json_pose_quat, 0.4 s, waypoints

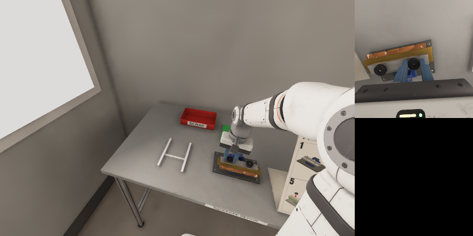R 429 39 88, -1 0 -100, 18 98 0, 27. Camera 8 170 590, 78 18 -60, 23 -97 0
{"arm": {"position": [0.429, 0.039, 0.088], "rotation": [0.004, -0.091, -0.996, -0.001], "gripper": 0.027}}

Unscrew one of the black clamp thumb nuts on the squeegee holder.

{"arm": {"position": [0.429, 0.038, 0.088], "rotation": [0.004, -0.334, -0.943, -0.001], "gripper": 0.037}}
